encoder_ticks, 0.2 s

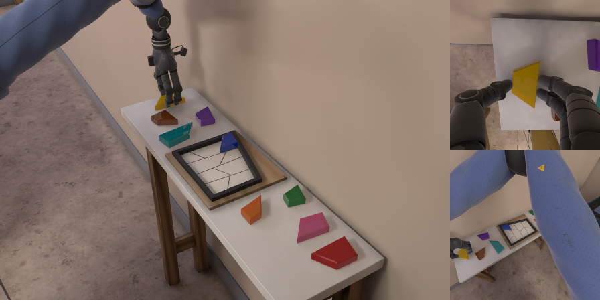R joints -49 139 30 102 -57 24 -86, 766 -431 29, -2 -2 -100, -68 -73 3, 47, tips 0 -35 176, 15 34 178, -15 34 178. Torso joints 601. Base. Camera -515 -1110 820, 76 29 -58, 33 -94 -3
1495,3630,2392,3204,1400,2317,1070,47,0,-35,176,15,34,178,-15,34,178,601,0,0,2048

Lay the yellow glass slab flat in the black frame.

1507,3631,2393,3204,1391,2327,1079,30,0,-7,166,15,12,171,-15,13,172,601,0,0,2048
